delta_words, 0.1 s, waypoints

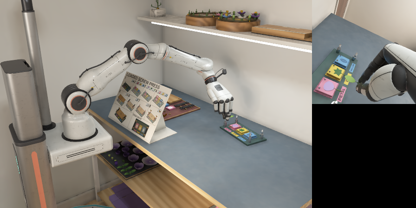R 365 696 1492, 15 99 -2, 37 -8 -92, 0, tips 22 56 177, 23 76 179, 9 64 89, -14 61 79, -31 59 72. Base. Camera 799, 0 38 92, 100 1 0

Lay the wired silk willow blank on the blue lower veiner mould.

R right 72 down 9 near 65 tipaway 1 ccw 1t502510497i502490497m500500500r500500500l501499501 B500500500
